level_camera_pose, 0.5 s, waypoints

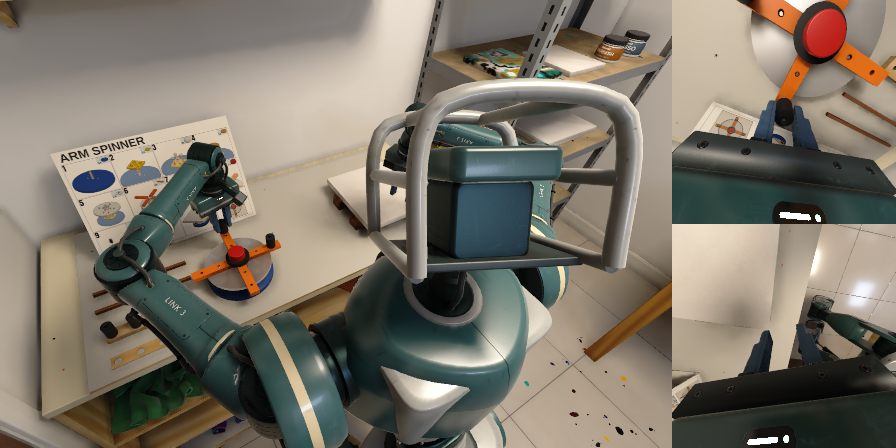R 201 582 699, 0 100 -1, 79 -1 -61, 34. L -263 660 637, -1 100 0, -70 0 -71, 23. Base. Camera 771, 4 71 70, 100 -5 0
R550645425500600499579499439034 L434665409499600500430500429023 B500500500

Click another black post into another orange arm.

R550646425 L435667409499600499430499429015
